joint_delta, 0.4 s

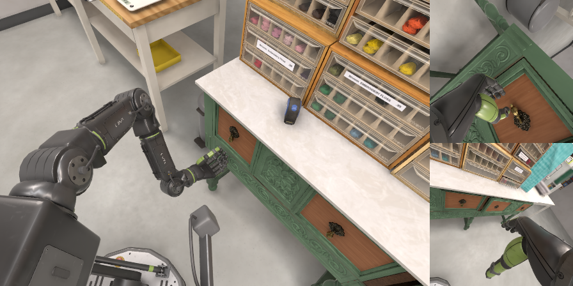R joints 127 18 -91 104 -90 89 -94, 426 10 448, 0 0 -100, 100 0 0, 96, tips 15 -12 123, 21 106 124, 4 106 125, -13 107 122, -28 104 102. L joints 17 69 -82 102 -36 -86 -40, 343 531 65, 66 63 41, -30 -28 91, 28, tips 15 -25 124, 21 -68 125, 4 -68 126, -12 -69 122, -28 -71 109. Torso joints 334. Camera 354 13 892, -3 56 -83, 100 8 2

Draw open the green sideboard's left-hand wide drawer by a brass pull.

L521519516500520533484501t500500500i500500500m500500500r500500500l500500500
